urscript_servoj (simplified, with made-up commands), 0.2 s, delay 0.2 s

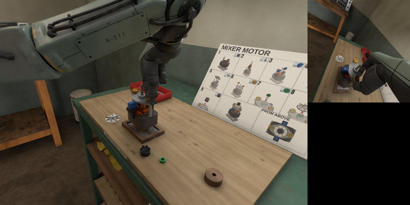R joints 4 32 79 39 -107 -77, 649 82 157, 0 0 -100, 7 100 0, 8, tips 20 37 149, 21 75 150, 8 52 90, -13 48 79. Torso joints 726. Camera 524 -346 350, 27 86 -43, 96 -29 2
servoj([0.0722, 0.5661, 1.3772, 0.6827, -1.8674, -1.3420])
rq_move(238)
set_thumb([0.020, 0.037, 0.149])
set_index([0.021, 0.075, 0.150])
set_middle([0.008, 0.052, 0.090])
set_ring([-0.013, 0.048, 0.079])
set_torso([0.726])

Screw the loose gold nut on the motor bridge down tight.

servoj([0.0754, 0.4994, 1.4918, 0.6497, -1.7859, -1.1555])
rq_move(255)
set_thumb([0.021, 0.050, 0.144])
set_index([0.023, 0.061, 0.146])
set_middle([0.008, 0.051, 0.086])
set_ring([-0.013, 0.048, 0.076])
